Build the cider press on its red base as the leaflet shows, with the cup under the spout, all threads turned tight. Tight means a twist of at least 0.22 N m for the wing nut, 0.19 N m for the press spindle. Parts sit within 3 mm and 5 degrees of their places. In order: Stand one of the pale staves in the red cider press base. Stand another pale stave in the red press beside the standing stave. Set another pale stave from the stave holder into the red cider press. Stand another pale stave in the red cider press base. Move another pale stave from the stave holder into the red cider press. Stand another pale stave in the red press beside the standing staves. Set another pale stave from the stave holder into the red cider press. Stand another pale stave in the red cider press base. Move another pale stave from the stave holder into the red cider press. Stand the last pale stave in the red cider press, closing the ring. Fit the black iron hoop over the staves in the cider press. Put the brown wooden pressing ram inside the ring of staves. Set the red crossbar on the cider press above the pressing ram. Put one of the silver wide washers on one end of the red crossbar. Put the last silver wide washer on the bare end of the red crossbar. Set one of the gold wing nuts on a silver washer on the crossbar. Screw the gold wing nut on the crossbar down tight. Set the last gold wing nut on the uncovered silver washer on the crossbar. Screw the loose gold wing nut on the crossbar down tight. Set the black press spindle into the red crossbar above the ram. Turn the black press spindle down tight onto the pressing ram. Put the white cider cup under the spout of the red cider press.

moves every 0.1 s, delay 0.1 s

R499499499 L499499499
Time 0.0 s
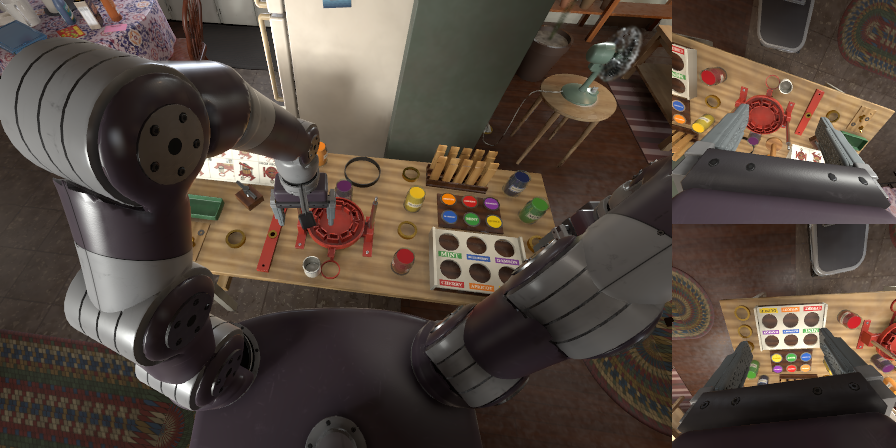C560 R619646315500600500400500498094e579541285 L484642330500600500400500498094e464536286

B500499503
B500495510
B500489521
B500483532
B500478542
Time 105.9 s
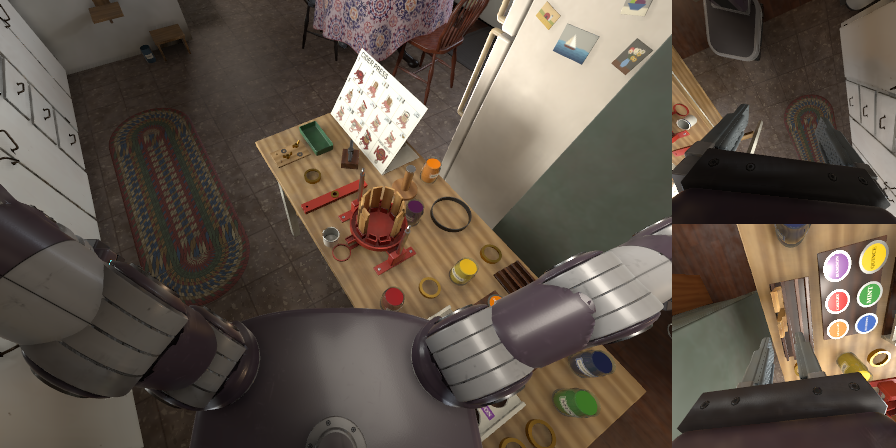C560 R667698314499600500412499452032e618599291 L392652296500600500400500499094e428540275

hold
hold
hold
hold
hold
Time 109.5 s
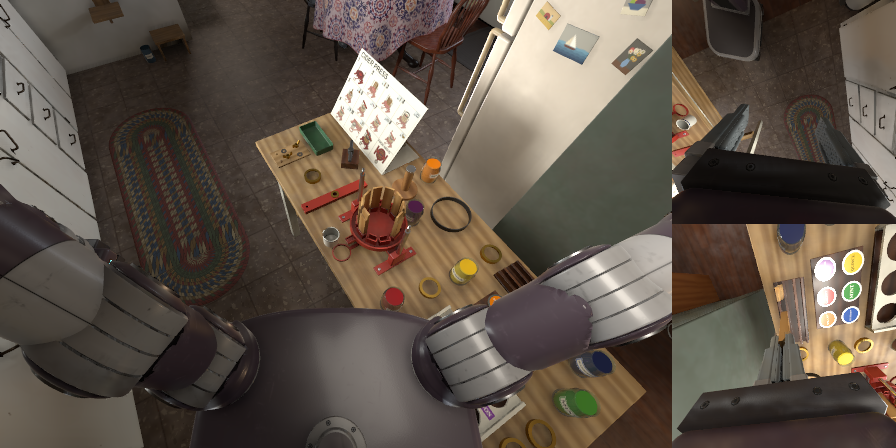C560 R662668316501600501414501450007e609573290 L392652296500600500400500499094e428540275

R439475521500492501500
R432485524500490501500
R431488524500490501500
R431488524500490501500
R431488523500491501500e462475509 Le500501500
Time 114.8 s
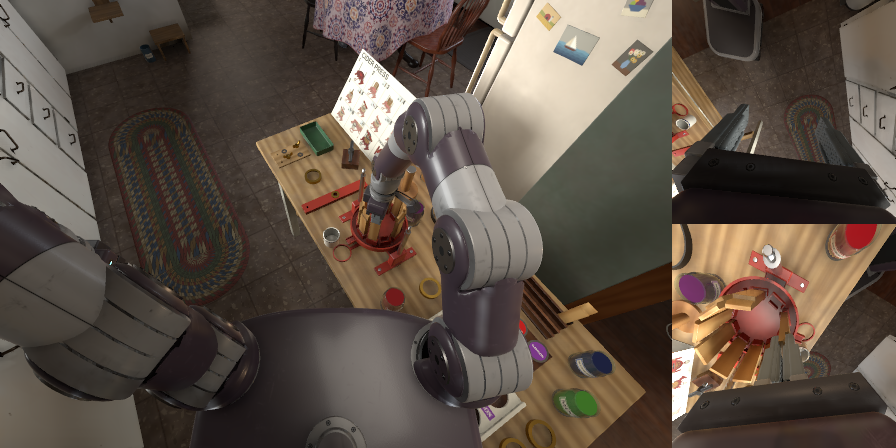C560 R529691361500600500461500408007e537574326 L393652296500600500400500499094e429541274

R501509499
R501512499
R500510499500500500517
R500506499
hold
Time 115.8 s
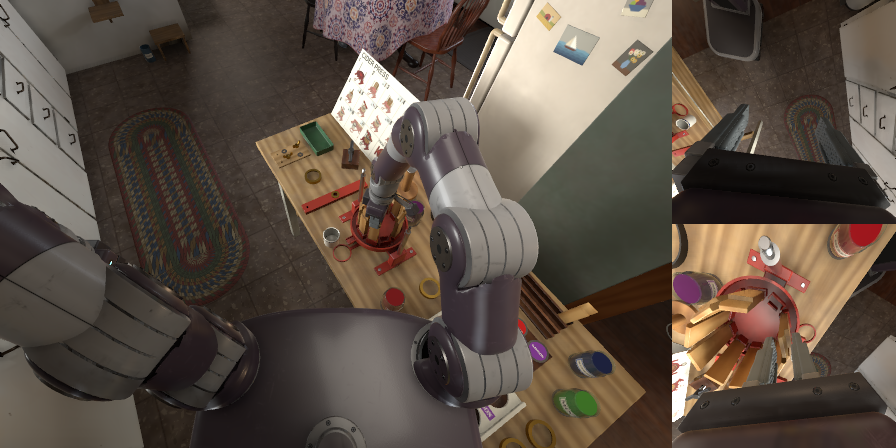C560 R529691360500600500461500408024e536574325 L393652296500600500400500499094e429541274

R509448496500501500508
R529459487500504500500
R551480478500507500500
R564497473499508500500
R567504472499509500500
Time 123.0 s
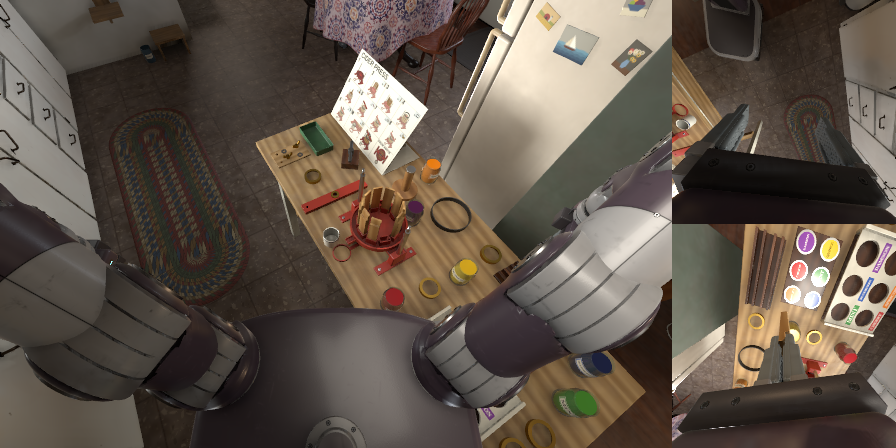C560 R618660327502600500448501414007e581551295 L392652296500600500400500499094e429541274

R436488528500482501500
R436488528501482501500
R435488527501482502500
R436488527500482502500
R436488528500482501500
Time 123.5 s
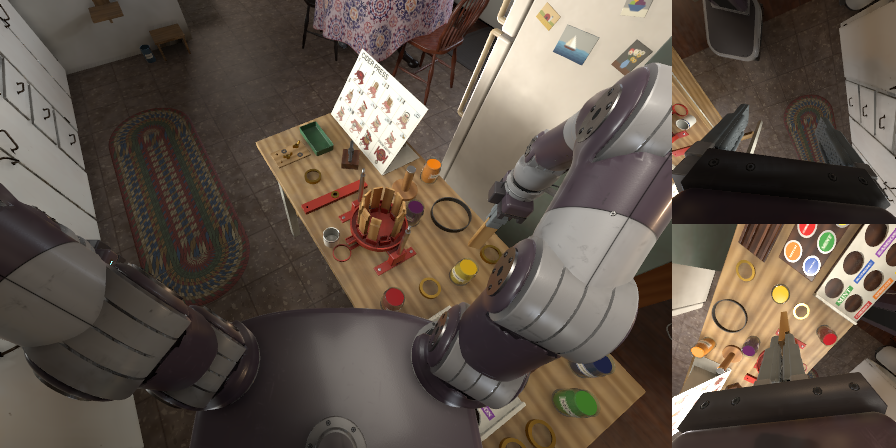C560 R585654341501600500478500402007e563546298 L392652296500600500400500499094e429541274

R436488528500483501500
R436488528500483502500
R436489527500482502500
R439492526501482502500
R449507521501485501500
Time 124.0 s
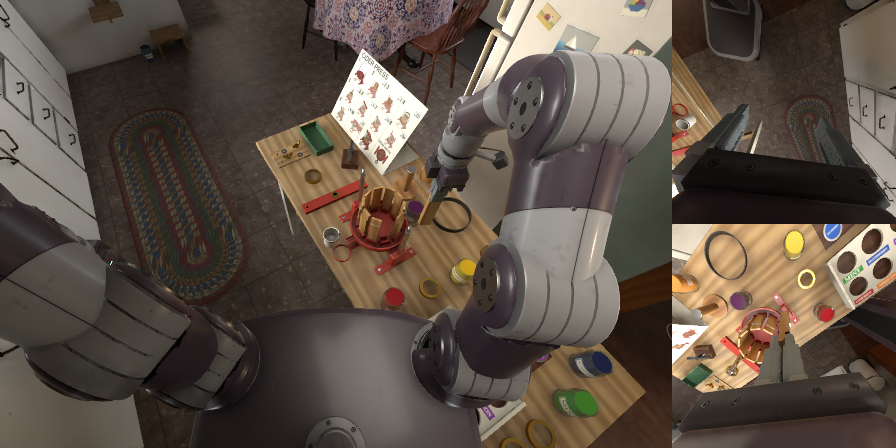C560 R552648354501600499509499400007e549546303 L393652296500600500400500499094e429541274

R462523516501489501500
R479536509
R492543504
R500546500
R501546499
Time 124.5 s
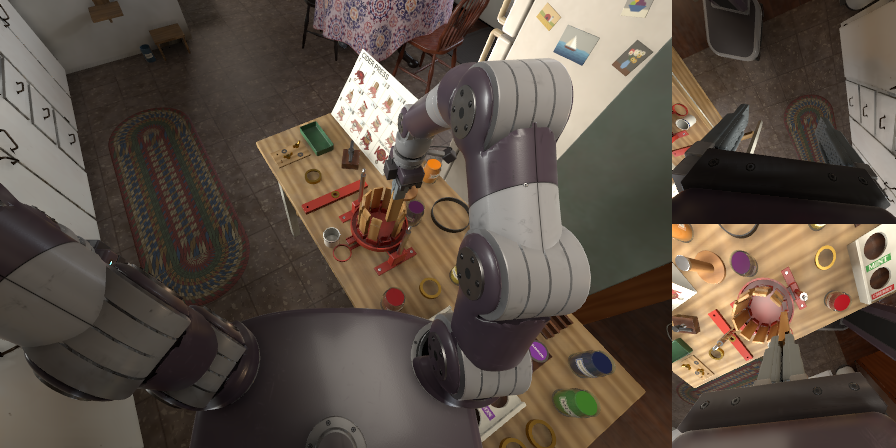C560 R538663360500600500522500402007e544557314 L393652296500600500400500499094e429541274

R501546498
R501545498e498527524 Le500501500
R501537499
R501527499
R501515499
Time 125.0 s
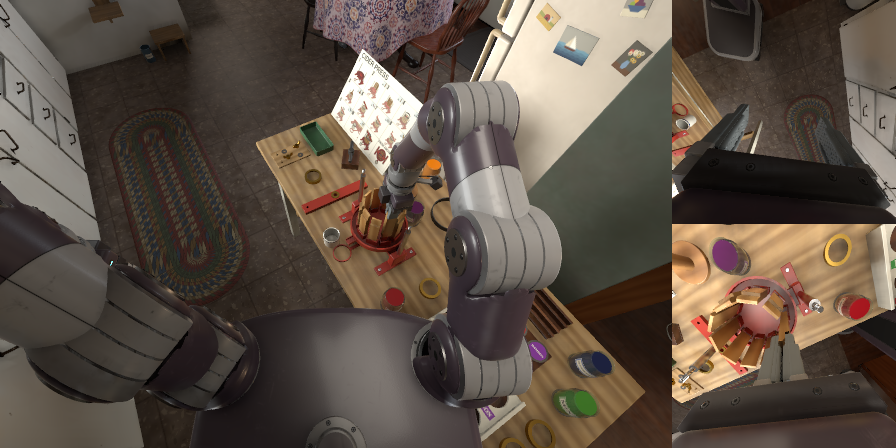C560 R538686360500600500522500402007e543570324 L393653296500600500400500499094e429541274

hold
hold
hold
R500500499
hold
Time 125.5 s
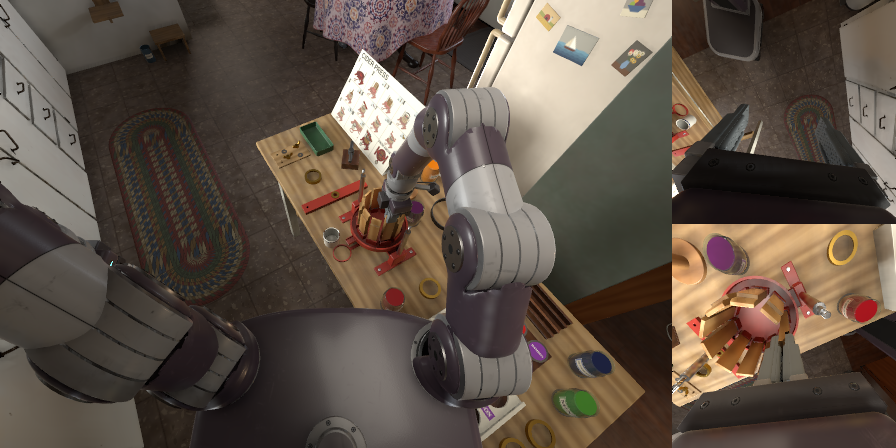C560 R538688360500600500522500402007e542571325 L393653296500600500400500499094e429541274

hold
R501499499
R502499498
R503499498
hold
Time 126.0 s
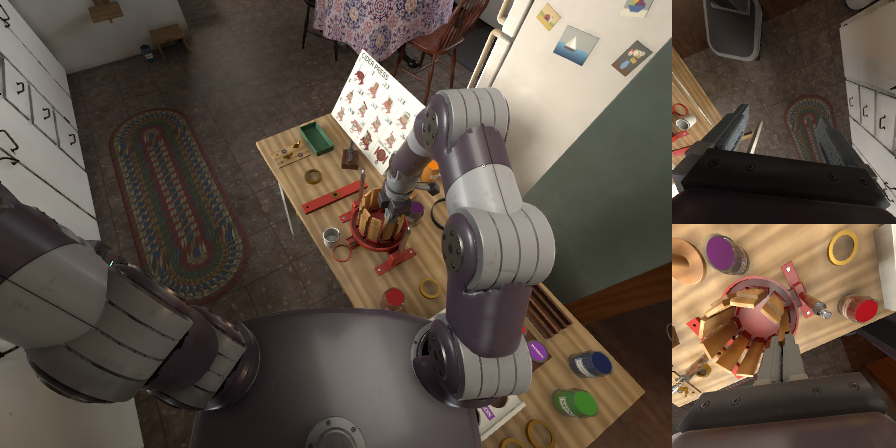C560 R539688360500600500522500402007e543571325 L393653296500600500400500499094e429541274

hold
hold
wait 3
R501501499499499501500
R500502499
R500503499
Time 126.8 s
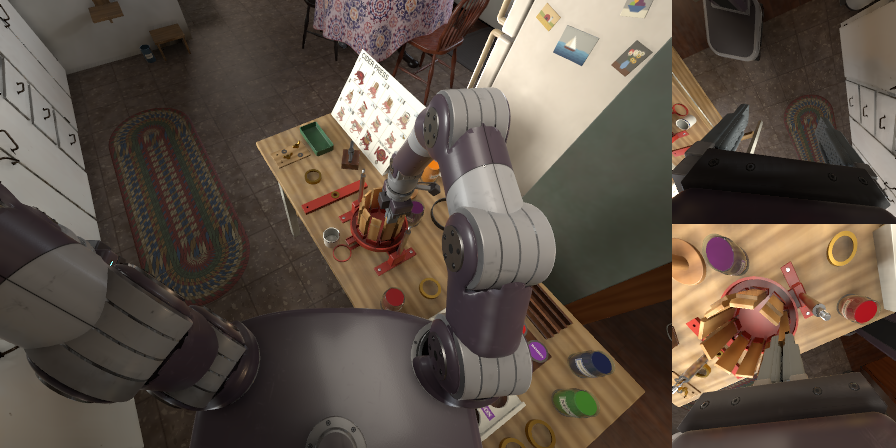C560 R539689360500600499523499403007e543572325 L393653296500600500400500499094e429541274

R500504499
R501505499
R500505498
hold
R500500499
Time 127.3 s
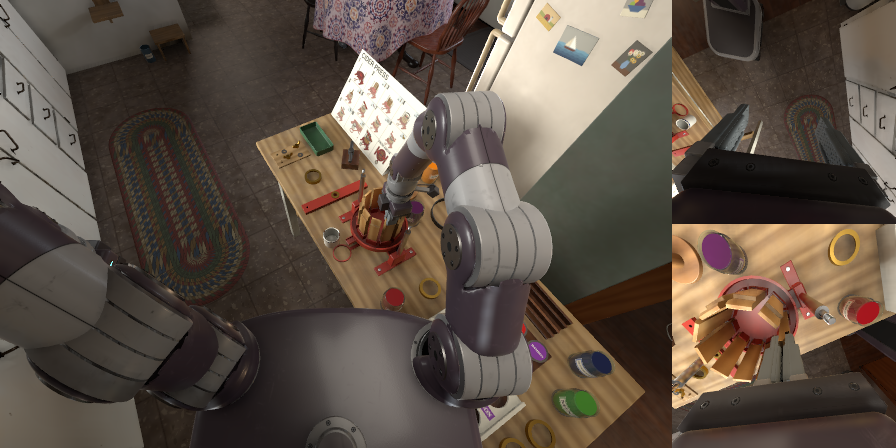C560 R539691360500600500523500403007e543573326 L393653296500600500400500499094e429541274

hold
hold
R500504499
R500509499
R500511499
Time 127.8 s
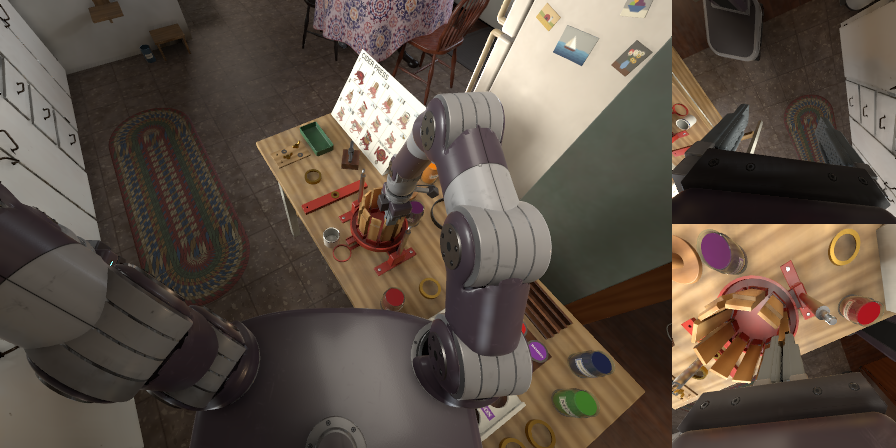C560 R539692360500600499523499403007e543575327 L393653296500600500400500499094e429541274

R501510499500500501517
R501506498
R500502498
hold
R501497499
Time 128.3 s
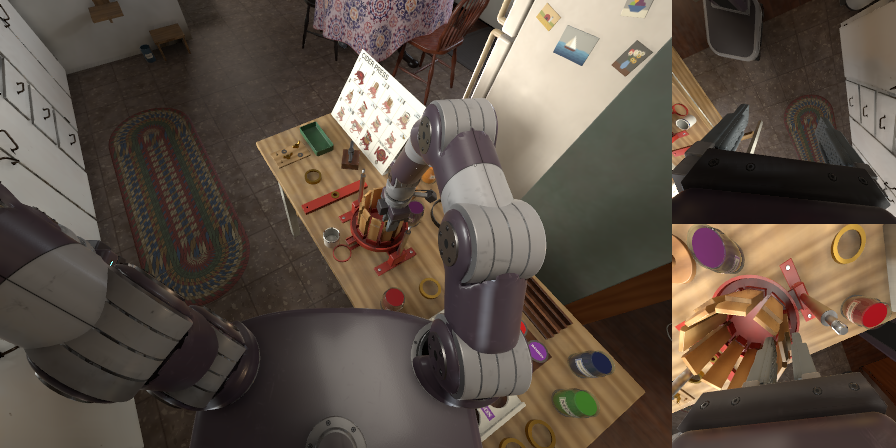C560 R539696360499600499523499403024e543577328 L393653296500600500400500499094e429541274

R501488499
R501475500
R501457499
R504446498500501500494
R520453495500507500500
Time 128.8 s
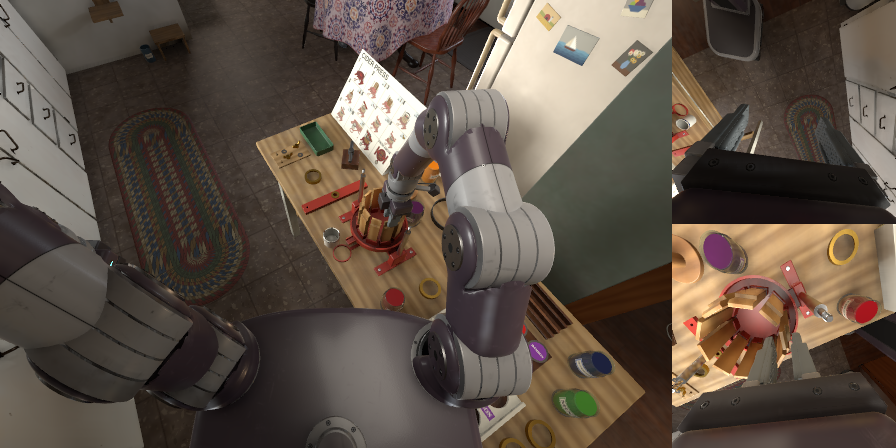C560 R539683360499600500522500403024e544565321 L393653296500600500400500499094e429541274

R539470491500513500500
R554498488499518500500
R561521486499521500500
R563533485499522499500
R563534485500522499500
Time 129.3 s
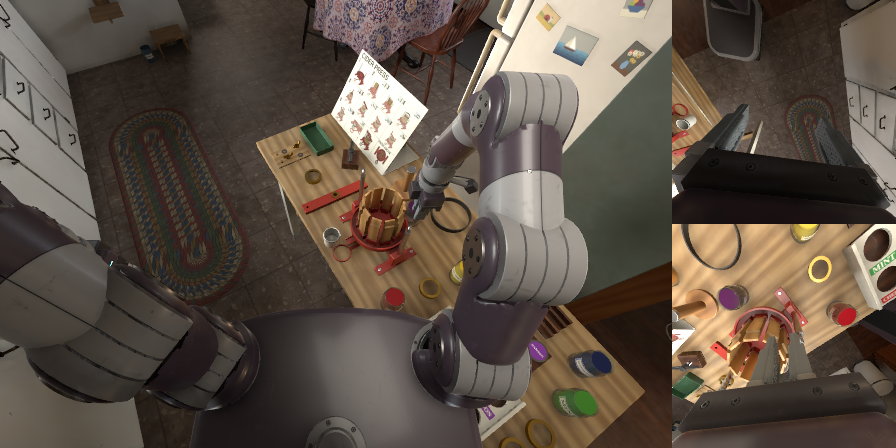C560 R562679355499600500495500400018e560564319 L393653296500600500400500499094e429541274

R562533485500522499500
R562533484500522499500
R562534484500522499500
R562534485500522499500
R560533485500522499500
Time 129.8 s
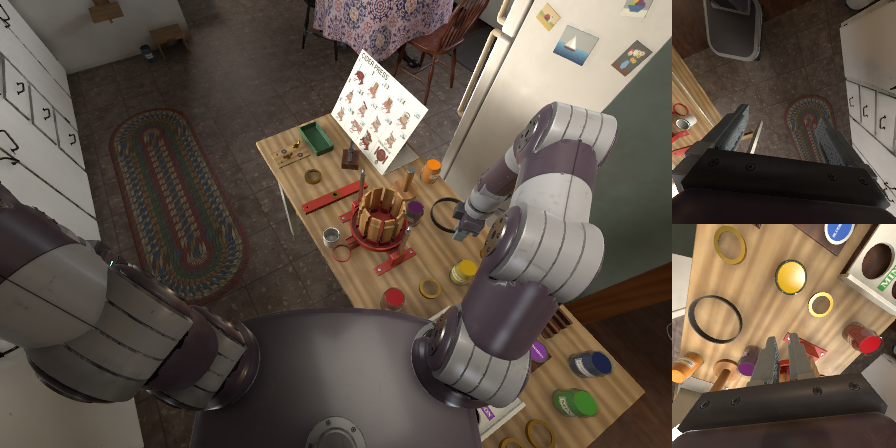C560 R593696349498600500457499410018e582579320 L392653296500600500400500499094e429541274

R556530486500520498500
R543523489500515498500
R529515492501510498500
R514508495501506499500
R505502497
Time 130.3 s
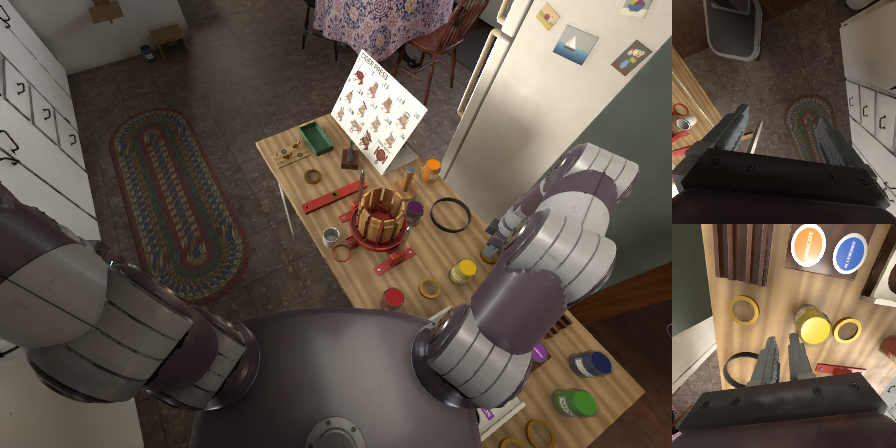C560 R615709344499600500434499424018e595591317 L392653296500600500400500499094e428541274

hold
R500499499
hold
hold
R499499499
R498499500
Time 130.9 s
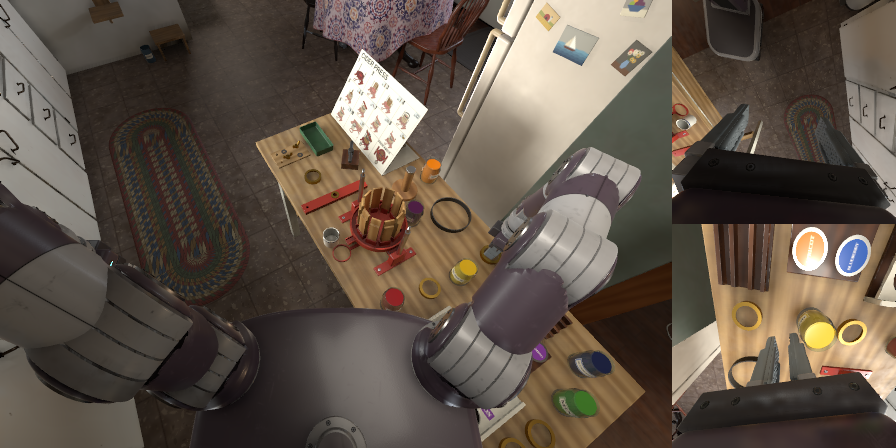C560 R616709344499600500434500425018e595591317 L392653296500600500400500499094e429541274

hold
hold
hold
B503502500
B512507500
B525514500
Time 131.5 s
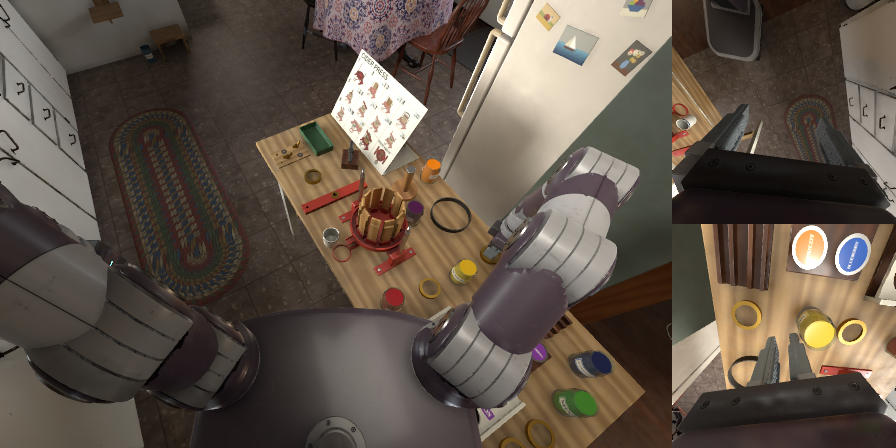C560 R615709345499600501434500425018e594591319 L392652296500600500400500499094e428541276

B538521500
B547526499
B552529499
R499500501 B553529499
B549528500
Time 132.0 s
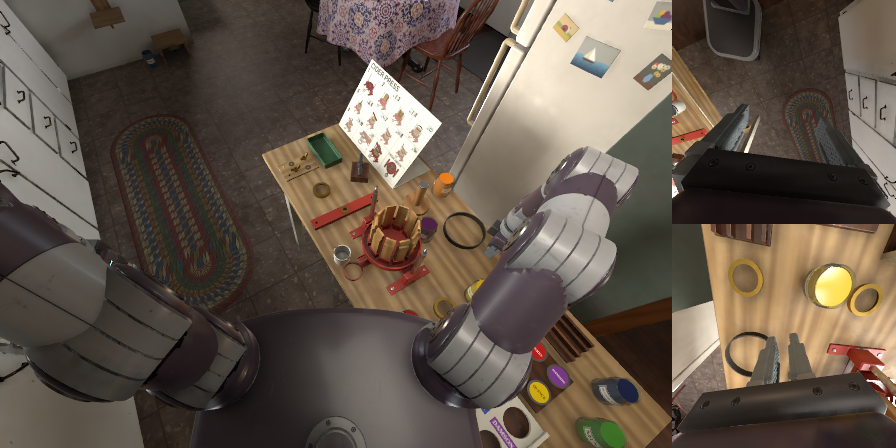C560 R616709344500600500434500425018e594591319 L392653296500600500400500499094e428541276

R502499496500500500500 B541523500
B531517500
B518510500
hold
hold
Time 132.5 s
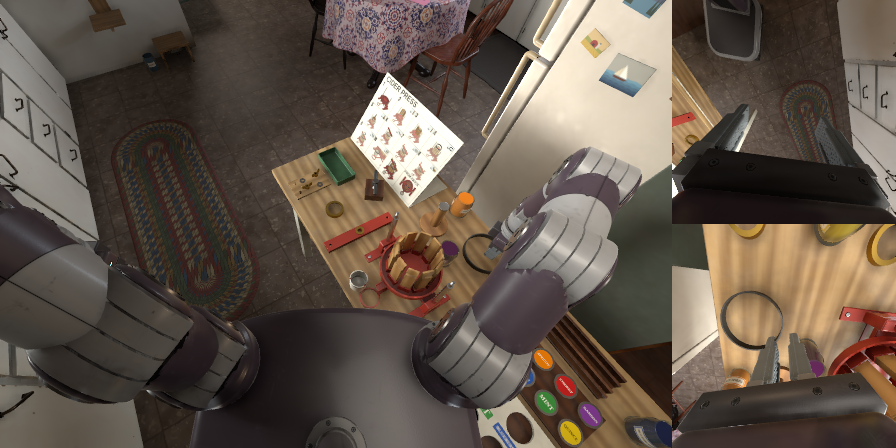C560 R616709343500600500434500425018e596591315 L393653295500600499400500499094e430541271

hold
R500500500
hold
hold
hold
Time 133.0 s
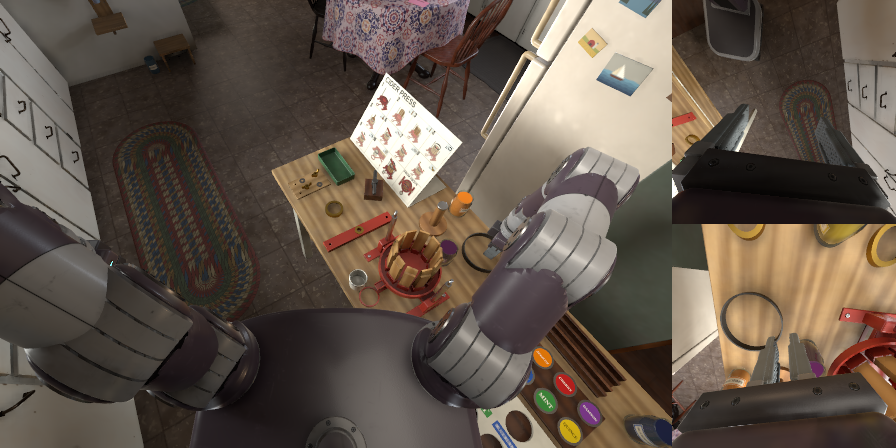C560 R615709344499600500434500425018e595592317 L392653296500600500400500499094e429541274

hold
hold
hold
R500503498
R501509498500500499500
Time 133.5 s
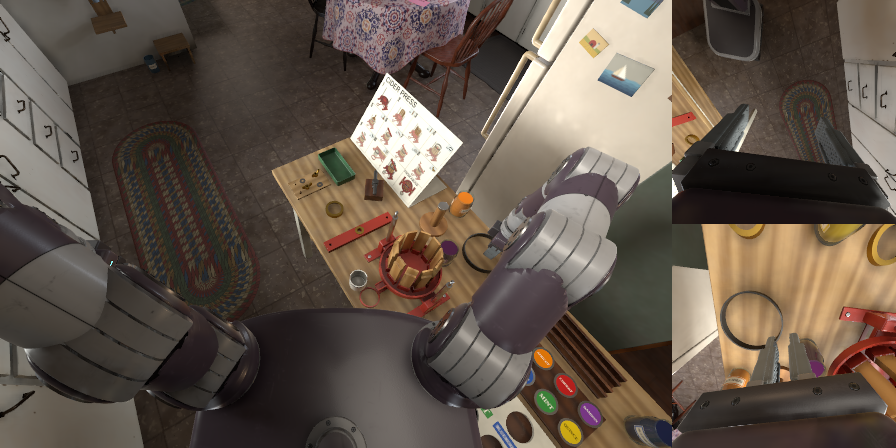C560 R616709344500600500434500425018e595592318 L392653296500600500400500499094e429541274

R501521498
R500533498
R500540499
R500540499
R499532499
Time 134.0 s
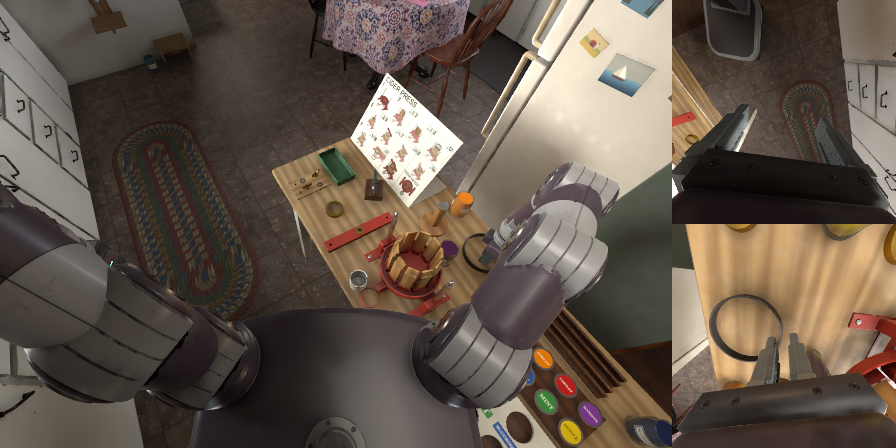C560 R616724344500600499434500425018e596607319 L392653296500600500400500499094e429541274

R499522499
R500511499
R500504499
hold
hold
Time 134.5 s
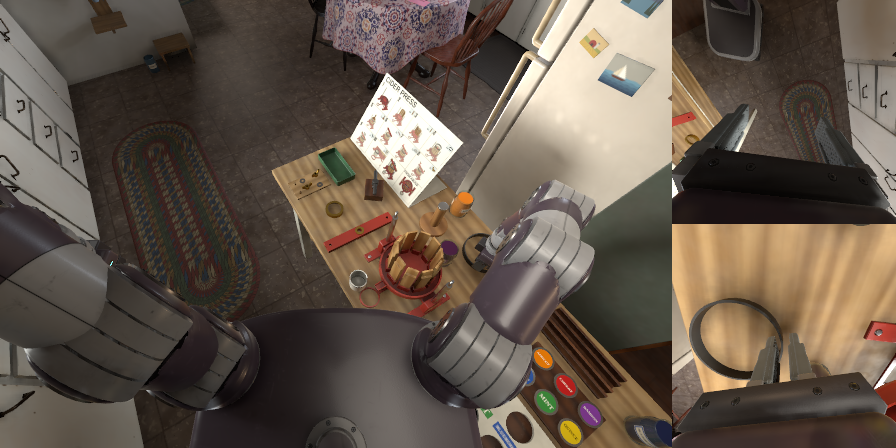C560 R616733344500600500434500425018e597613319 L392653296500600500400500499094e429541274

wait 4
R500500499500498500500
R502500499500494500500
R504501498500491500500
R506501498500490500500
R505502499500490500500
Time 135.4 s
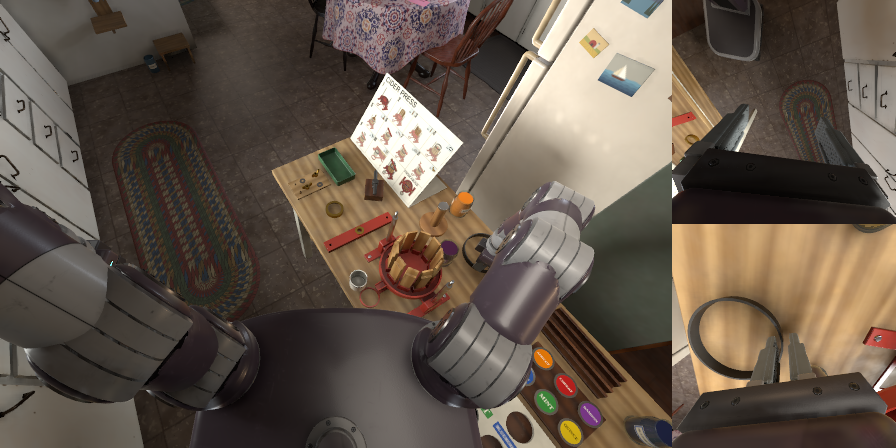C560 R617733343500600500441500419018e597615319 L392653296500600500400500499094e429541274

R504502500500493500500
R502504499
R500504499
R499505499501500500500
R499505499
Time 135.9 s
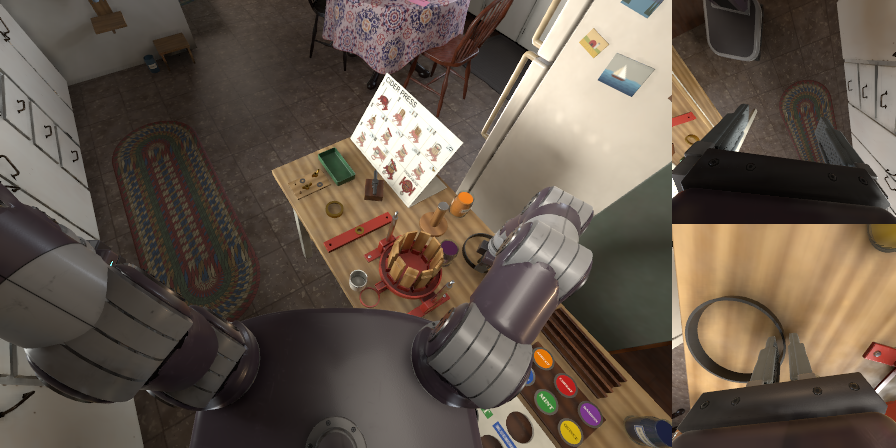C560 R619735344500600500448500415018e598617318 L392653296500600500400500499094e429541274

R500505499
R500504499500500500500
R500505499
R500505499
hold
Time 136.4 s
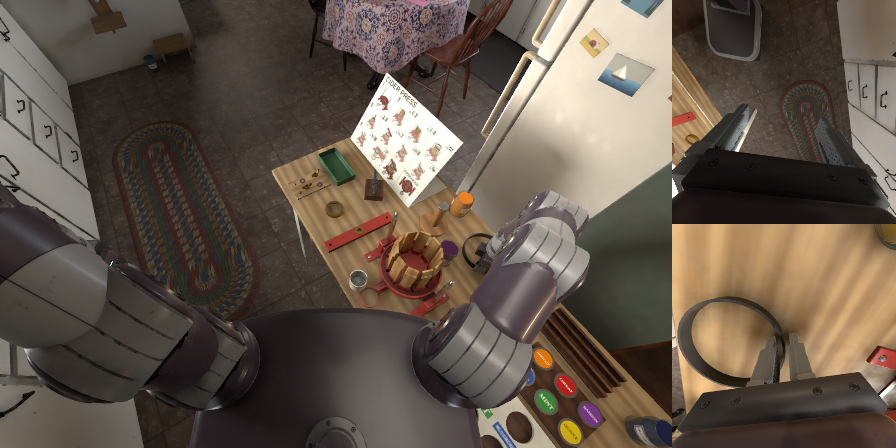C560 R619739343500600500448500415018e598621318 L392653296500600500400500499094e429541274

hold
R499499499500500500482
hold
hold
hold
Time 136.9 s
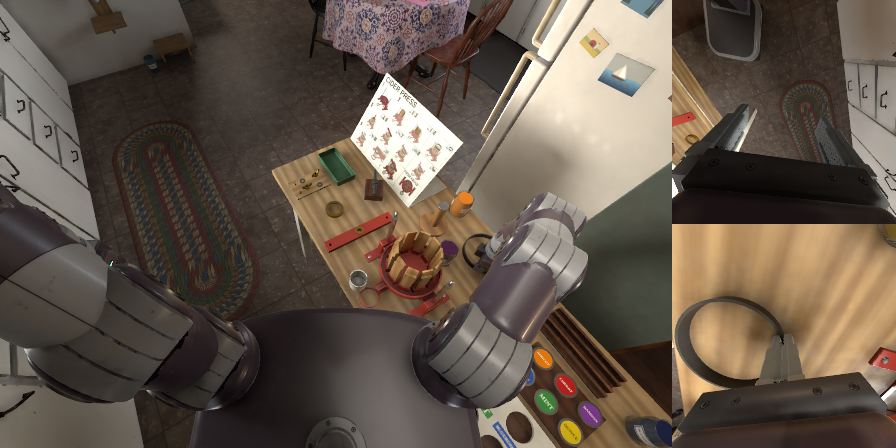C560 R619739343500600500448500415004e598621318 L392653296500600500400500499094e429541274

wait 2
R500489500
R500476500
R501458500
R500443499
R500433499
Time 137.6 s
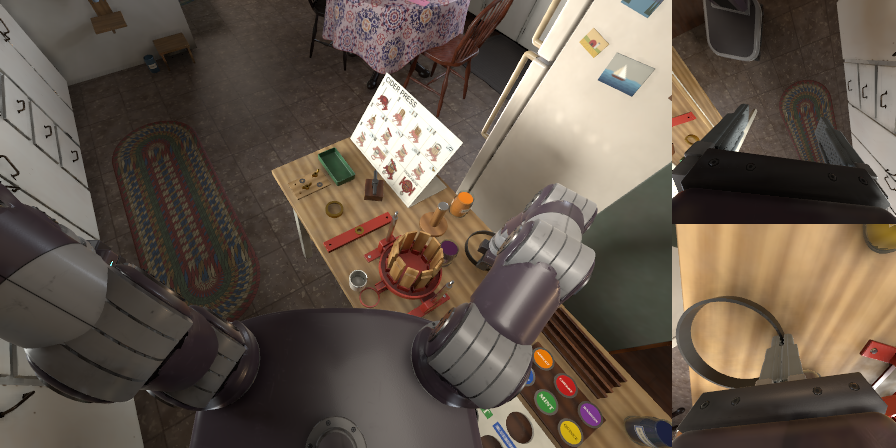C560 R618727343500600500448500415004e597605318 L392653296500600500400500499094e428541274

R497432498
R486435496
R473440492
R458452488
R446463484
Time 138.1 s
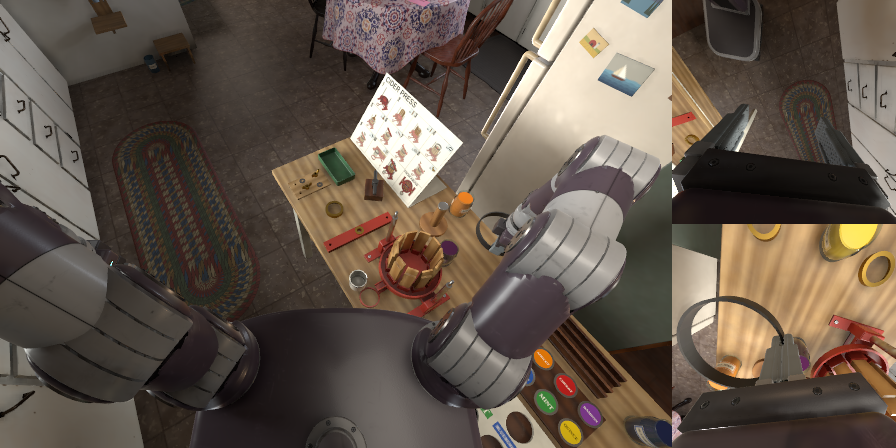C560 R611695341500600500448500415004e588575313 L392653296500600500400500499094e428541274

R440470482
R439472481
R439473482
R439473482
R439472482
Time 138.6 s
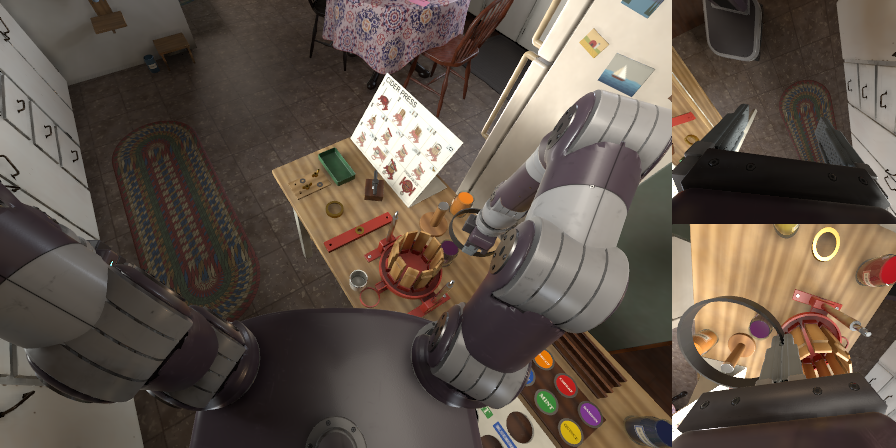C560 R581680332501600500448500415004e568557307 L392653296500600500400500499094e429541274

R439474481
R441479481
R445488483
R461509488
R477528493501500501500
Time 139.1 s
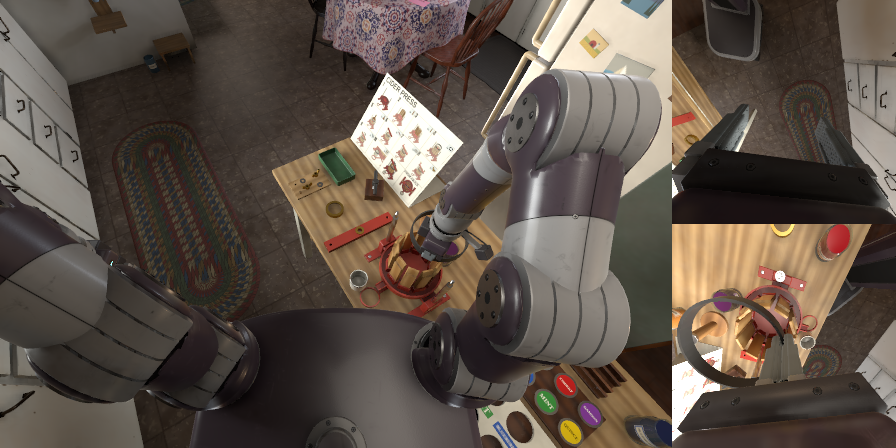C560 R552671323501600500448500415004e550550301 L393653296500600500400500499094e429541275

R491532497
R498525500
R501513500
R501504499e500505499 Le500499500
hold
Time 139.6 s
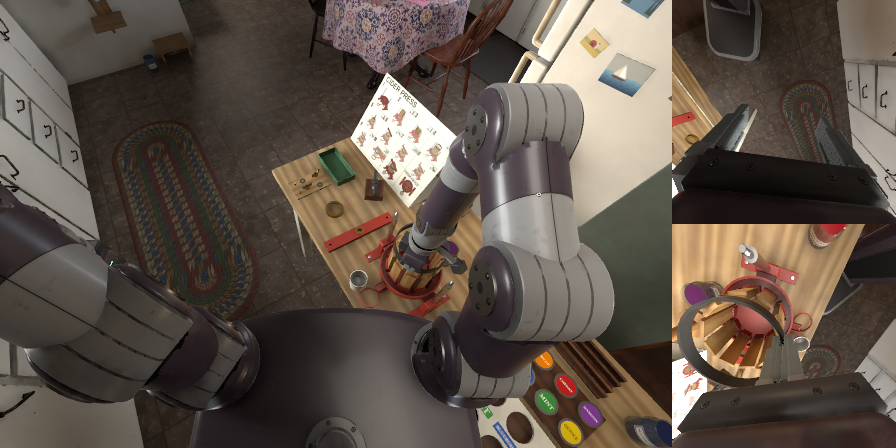C560 R548684321500600500448500415004e548558308 L392653296500600500400500499094e429541274

hold
hold
hold
hold
hold
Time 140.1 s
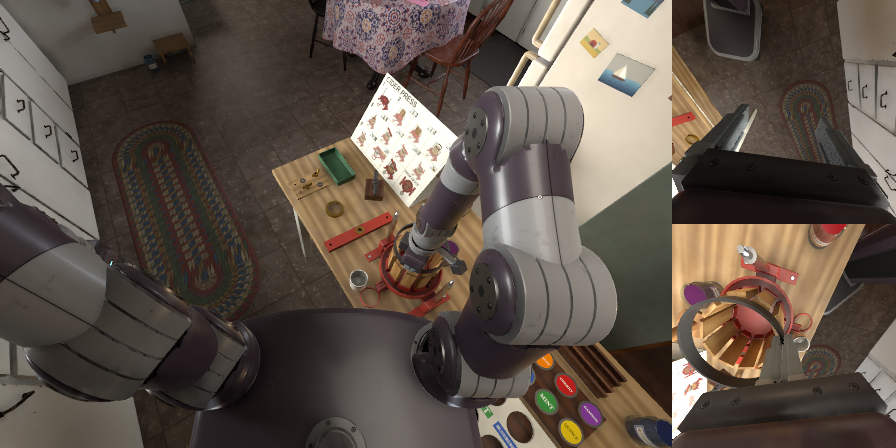C560 R548684321500600500448500415004e549558308 L393652296500600500400500499094e429541274

R501499500
hold
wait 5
R503503500501500498500
R504507500502500498500
R503505500
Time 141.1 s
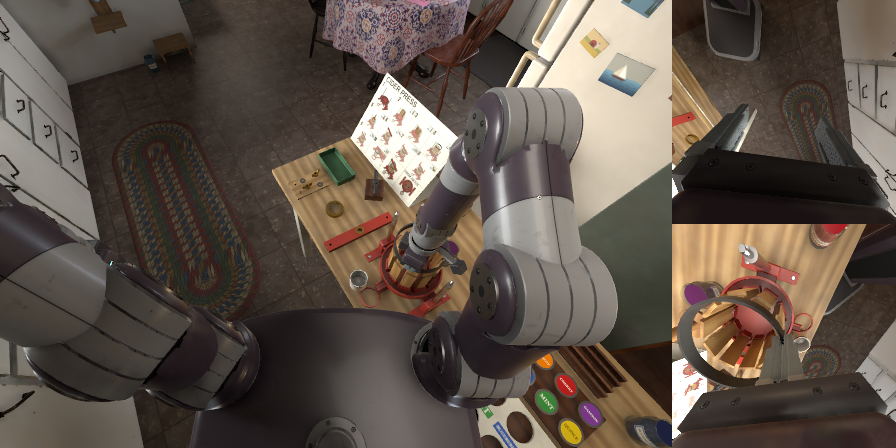C560 R548685322501600500448501415004e548560307 L393652296500600500400500499094e429541274

R502501500
R501502500
R500504500
R500505500
R501505499
